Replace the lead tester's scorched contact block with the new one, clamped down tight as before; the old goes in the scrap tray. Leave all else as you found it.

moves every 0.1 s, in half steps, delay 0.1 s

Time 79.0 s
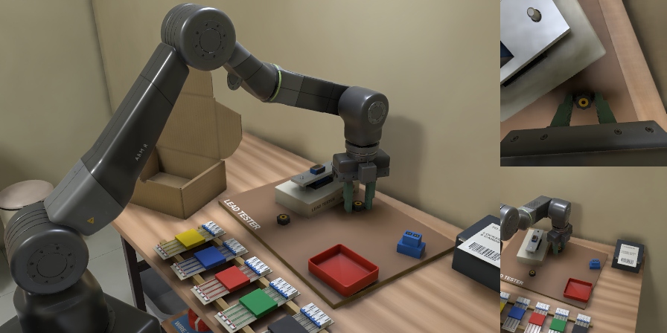C526 R553640480499600500598501519038e476537454

hold
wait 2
R497488501501504498500
R496476503502510496519
R493452506505522494500
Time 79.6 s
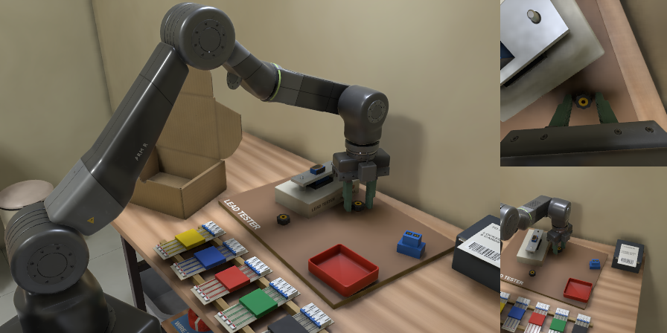C526 R553638480500600501599500517038e476536454

R487430509511538492500
R482412514517556488500
R475412521520568485500
R459430532526572488500
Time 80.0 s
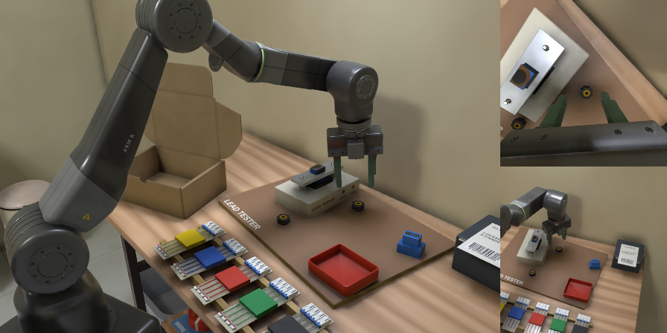C526 R551625482507599507599493490057e468528450

R444456540529572489500
R434482547528566493500
R432498546527558495500
R448504535521542497500
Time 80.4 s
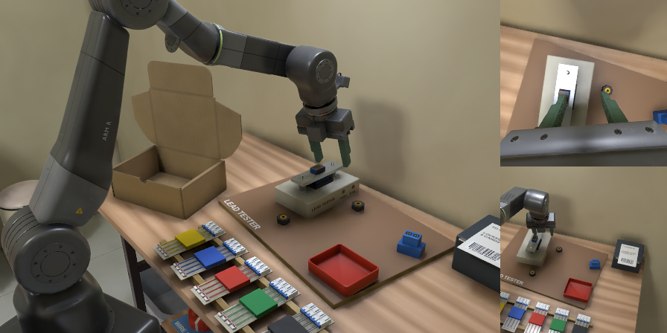C526 R539615492524595520577494436057e452518445

R466502522514526498500
R484500510507514499500
hold
hold
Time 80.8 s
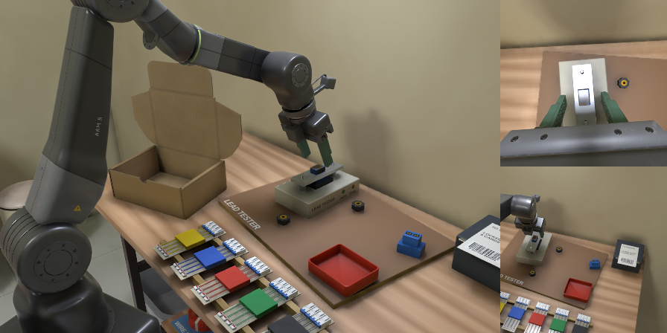C526 R533616496529593524564500423057e445515445

hold
R496506498
R496512498
R498520499
R498524499
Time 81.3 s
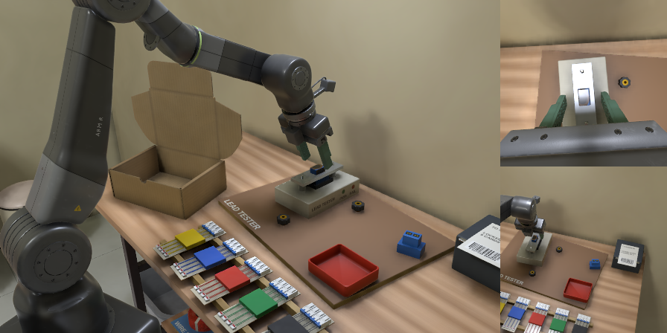C526 R533618496529593524564500423057e446515445

R498524499
R498520499
R498514499
R498508499
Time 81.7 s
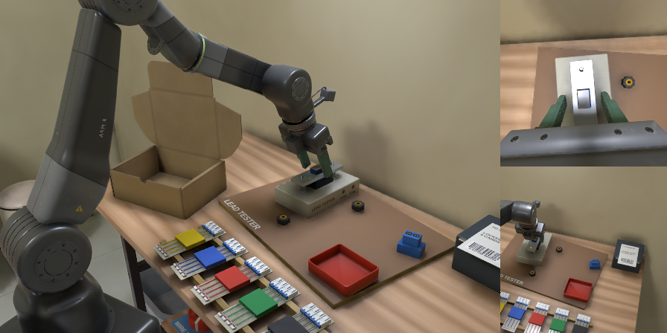C526 R533623496529593524564500423057e448516447

hold
R498500499
R498498499502500501476
hold
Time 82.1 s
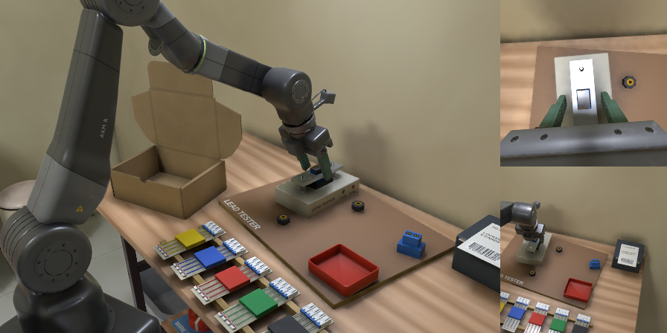C526 R533624496529593524564500423057e448517447

R499498497500500500500
hold
hold
hold
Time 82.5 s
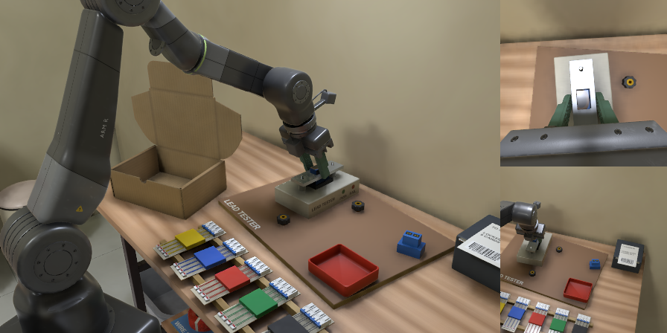C526 R533624496529593524564500423039e448517447

hold
R496498498500500500493
hold
R498498499500500500504
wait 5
R498492499
R498484499
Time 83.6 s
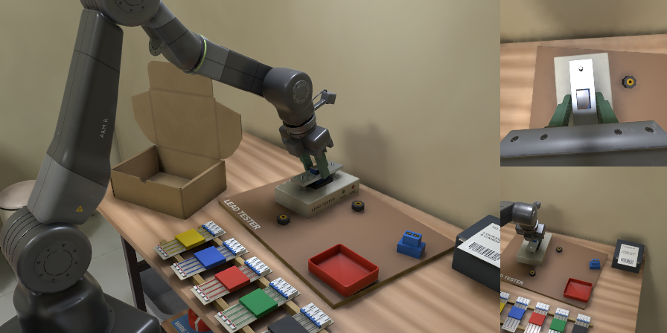C526 R533624496529593524564500423039e448517447

R498468499
R497454496
R497446488
R497452472
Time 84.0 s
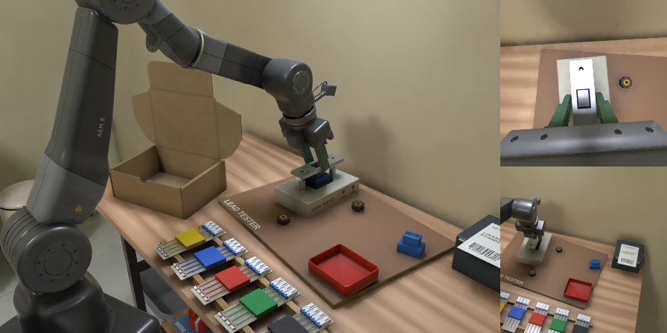C526 R533618496528593524564500423039e446515445

R498480448
R498512424
R497534408
R496546403
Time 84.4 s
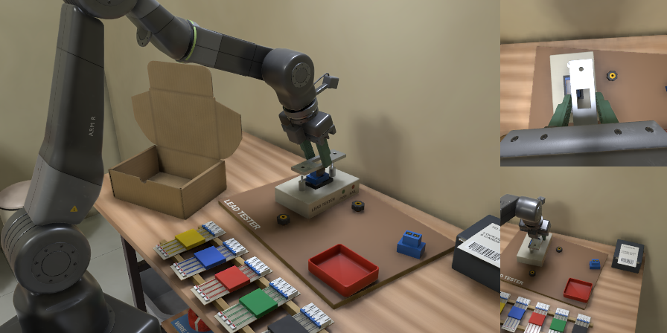C526 R533614486528593524564500423039e443512439

R497554408
R497558417
R496564437
R498566462
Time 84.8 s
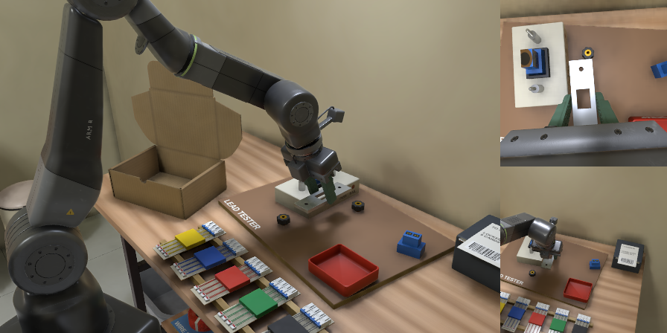C526 R532624468529593525564501423039e446512434

R499556484
R497540496
R496522500
R497508501
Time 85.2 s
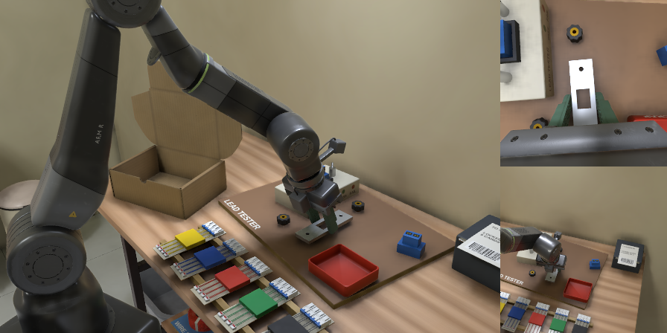C526 R532637461528593524564500423039e453515435

R498502499
R498500499
hold
hold
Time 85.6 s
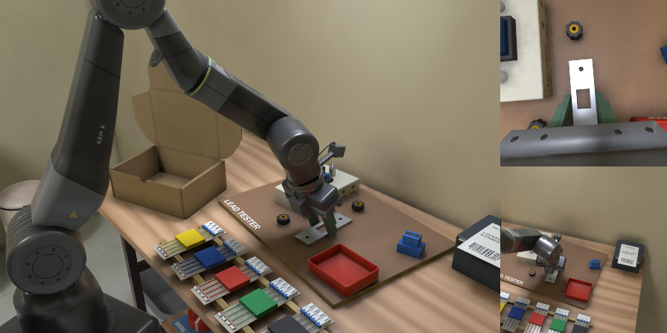C526 R532639461529593524564500423039e454516435

R498500499500500500515
hold
hold
hold
hold
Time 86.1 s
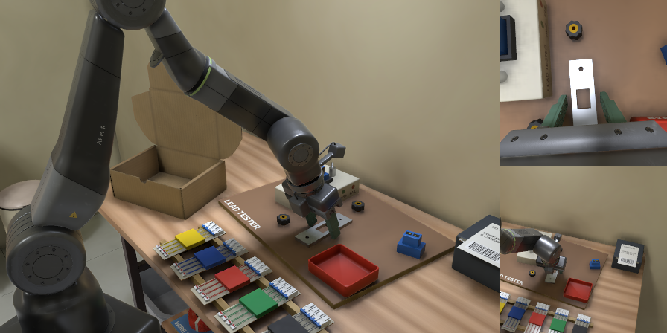C526 R532639461528593524564501423054e454516435

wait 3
R497490501
R497478501
R499458502
R498440508501500498500
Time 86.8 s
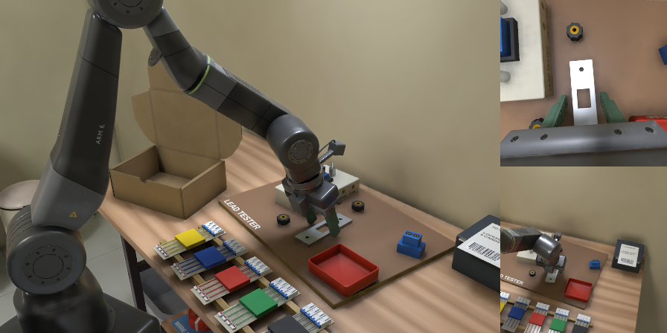C526 R532637461528593524564501423054e453515435

R499430526
R501434545501500498500
R501448569501500498500
R502460587502500496483
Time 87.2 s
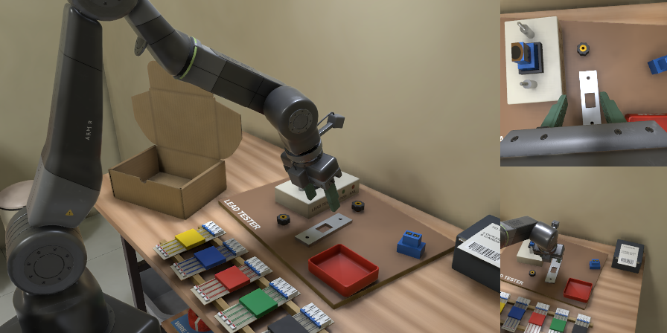C526 R532624466529592525564500423054e445512433

R501468598
R501472598503500499500
R501482584503500499500
R500492566504498497500
